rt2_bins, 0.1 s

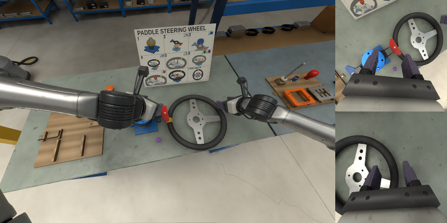R 518 -286 84, 59 24 -77, 37 -93 0, 54. L 435 60 207, 54 -31 -79, -50 -87 0, 58. Base. Head 0 63. Camera 223 0 564, 45 0 -89, 0 -100 0

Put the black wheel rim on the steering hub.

0 128 128 121 128 128 128 108 122 110 128 127 127 152 109 128 128 128 128 128
